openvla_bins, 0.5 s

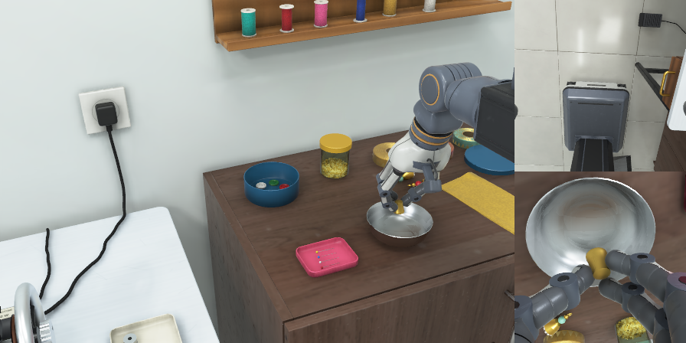R 243 47 931, -10 67 74, -99 0 -13, 5, tips 0 -13 145, 12 12 147, -12 6 146. L -131 311 32, 3 86 51, -34 -47 81, 126, tips 0 75 145, 12 -74 147, -12 -74 147. Camera 1404, -3 -86 -51

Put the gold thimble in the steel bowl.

130 155 142 128 128 128 0 128 128 128 128 128 128 128 128 128 128 128 128 128 128 128 255 128 128 128 128 128 128 128 128 128
